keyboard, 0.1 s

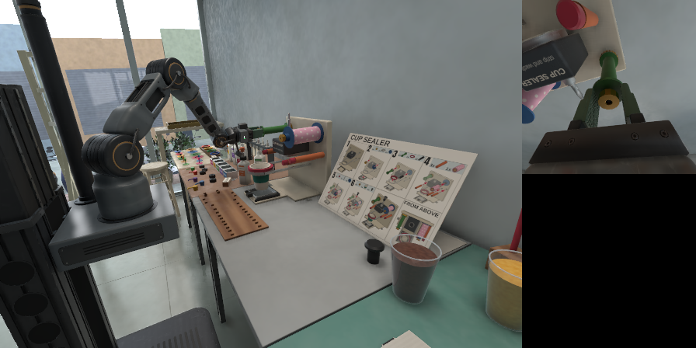R -25 177 1143, 91 0 41, -41 -13 90, 36. Base. Camera 452, -2 32 95, 100 7 0

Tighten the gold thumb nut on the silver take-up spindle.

> k9 l4
